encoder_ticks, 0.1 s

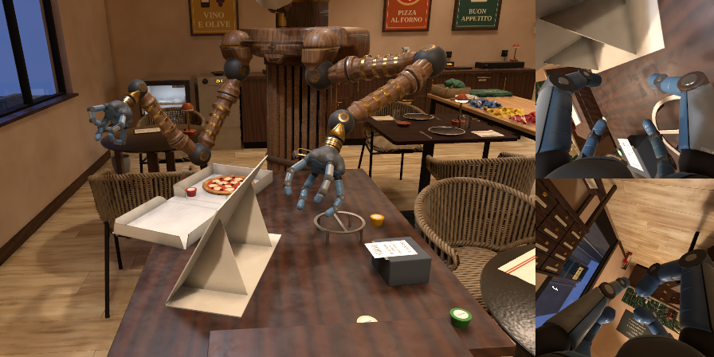R joints 8 27 8 121 20 -96 -95, 788 -317 235, 82 17 -55, -9 98 17, 15, tips 0 0 179, 34 0 132, 0 34 132, -35 0 132. L joints 96 100 -112 124 44 -34 107, 629 573 138, 70 7 -71, -43 -75 -50, 115, tips 0 68 179, 67 0 179, 0 -68 179, -68 0 179. Torso joints 263. Base. Camera 1593 1237 624, -72 -61 -33, -65 76 -2
2136,2358,2143,3429,2277,959,966,15,0,0,179,34,0,132,0,34,132,-35,0,132,3138,3191,778,3457,2548,1667,3265,115,0,68,179,67,0,179,0,-68,179,-68,0,179,263,0,0,2048

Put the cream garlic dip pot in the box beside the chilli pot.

2136,2356,2143,3428,2277,962,966,15,0,-1,179,34,0,132,0,34,132,-34,0,133,3122,3158,799,3402,2525,1603,3321,116,0,68,179,68,0,179,0,-67,179,-67,0,179,264,0,0,2048
